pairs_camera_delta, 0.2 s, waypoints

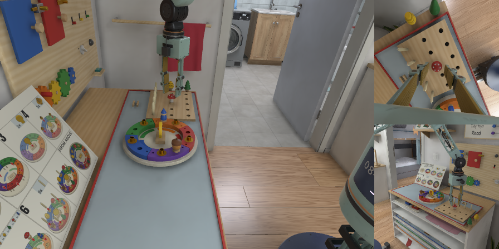R -71 -162 1138, -6 85 52, 85 32 -42, 56. Base. Camera 557, 6 -85 -52

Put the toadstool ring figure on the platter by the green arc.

position x=-1 y=+14 z=+9 rotation rx=+0.1 ry=+0.0 rz=+0.1 | base forward=+0 left=+0 turn_left=+0.0
